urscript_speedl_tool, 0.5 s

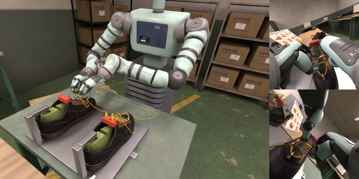R -251 380 582, -26 74 -62, -23 -67 -70, 0, tips 15 33 91, 16 44 92, 5 38 52. L -210 374 577, -53 85 -3, 31 22 92, 6, tips 15 -26 91, 15 -53 92, 6 -37 62. Base. Camera 491, 3 50 86, 100 -6 0

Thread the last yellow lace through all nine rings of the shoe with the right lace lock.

speedl(in_tool([0.000, 0.000, 0.000, 0.00, 0.00, 0.00]), a=5) # right
rq_move(255) # right
set_thumb([0.000, 0.000, 0.000]) # right
set_index([0.000, 0.000, 0.000]) # right
set_middle([0.000, 0.000, 0.000]) # right
speedl(in_tool([0.007, -0.006, 0.012, 0.00, 0.00, 0.00]), a=5) # left
rq_move(235) # left
set_thumb([0.000, 0.000, 0.000]) # left
set_index([0.000, 0.000, 0.000]) # left
set_middle([0.000, 0.000, 0.000]) # left
set_base([0.000, 0.000, 0.000])
